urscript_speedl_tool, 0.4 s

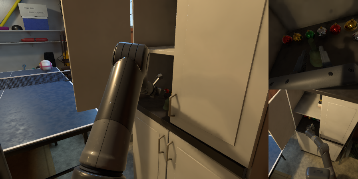R 196 358 955, 73 42 54, 59 1 -81, 36. Camera 1362, -1 32 95, 100 2 0

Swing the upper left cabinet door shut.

speedl(in_tool([-0.039, 0.000, -0.143, 0.00, 0.00, 0.00]), a=5)
rq_move(171)
